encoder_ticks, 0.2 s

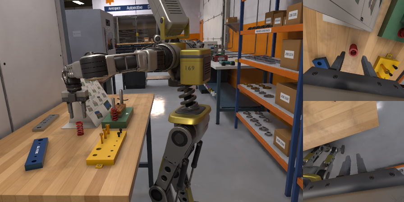R joints 123 85 -107 117 100 -103 12, 336 -385 1083, 0 0 -100, 34 -94 0, 18. L joints 91 78 -99 110 88 -83 -34, 382 375 956, -1 0 -100, -91 -42 1, 50. Torso joints 450. Base. Camera -426 1117 1283, 47 -85 -25, -88 -47 -4
3452,3020,829,3378,3184,873,2186,18,3086,2938,923,3299,3048,1105,1666,50,450,0,0,2048

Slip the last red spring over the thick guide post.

3452,3019,829,3377,3184,873,2186,18,3081,2937,921,3300,3043,1112,1669,50,450,0,0,2048
